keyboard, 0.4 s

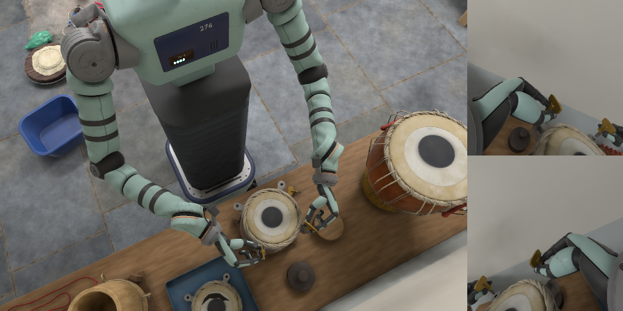R 62 837 65, 97 24 9, 9 0 -100, 1, tips 13 31 105, 13 51 106, 5 38 54. L 196 837 129, -68 25 -69, -71 0 70, 1, tips 13 -29 104, 13 -49 106, 5 -37 54. Base. Camera 1851, 0 93 36, 100 0 0

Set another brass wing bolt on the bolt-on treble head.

R> d1 f3 s1 x1 thumb 0 0 -1 L> d2 f2 w1 x1 thumb 0 -1 0 middle 0 0 1
